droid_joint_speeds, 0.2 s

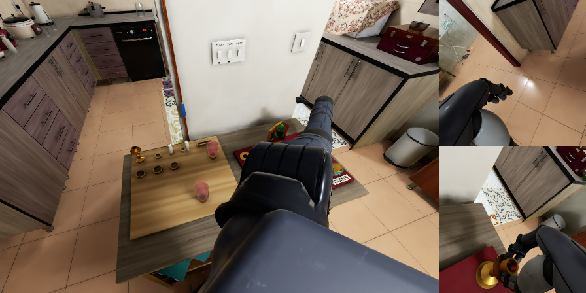R joints -19 56 86 29 14 -49 14, 8 -923 115, 0 0 -100, -17 -98 0, 18, tips 15 31 124, 23 64 125, 6 64 124, -10 43 56, -22 42 50. L joints 60 92 -67 141 52 -69 69, 400 340 297, 0 0 -100, -98 -20 0, 96, tips 15 12 123, 21 -106 124, 4 -106 125, -13 -107 122, -28 -104 102. Torso joints 814. Base. Head -61 47. Camera 88 -70 725, 33 -60 -73, -88 -48 0

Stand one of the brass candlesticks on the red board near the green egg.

[0.04, 0.05, -0.03, -0.19, 0.00, 0.15, -0.03, 0.97, 0.000, 0.000, 0.000, 0.000, 0.000, 0.000, 0.000, 0.000, 0.000, 0.000, 0.000, 0.000, 0.000, 0.000, 0.000, 0.00, 0.01, 0.00, 0.00, 0.00, 0.01, -0.01, 0.00, 0.000, 0.000, 0.000, 0.000, 0.000, 0.000, 0.000, 0.000, 0.000, 0.000, 0.000, 0.000, 0.000, 0.000, 0.000, 0.000, 0.000, 0.000, 0.00, 0.00, 0.00]
